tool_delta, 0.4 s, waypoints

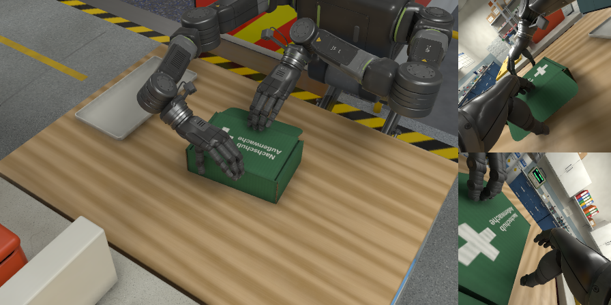R -23 871 818, 20 91 -35, 87 -33 -36, 84, tips 15 -3 125, 21 96 125, 4 97 125, -13 97 122, -28 97 106. L 85 870 1002, -15 97 -20, 59 25 77, 90, tips 15 5 125, 21 -99 126, 4 -100 126, -12 -100 122, -27 -98 105. Base. Camera 953, 0 71 71, 100 0 0

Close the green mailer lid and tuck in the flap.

R501500500500500500501t500500500i500500500m500500500r500500500l501499501 L500501501500500500501t500500500i500500500m500500500r500500500l500499499 B500500500
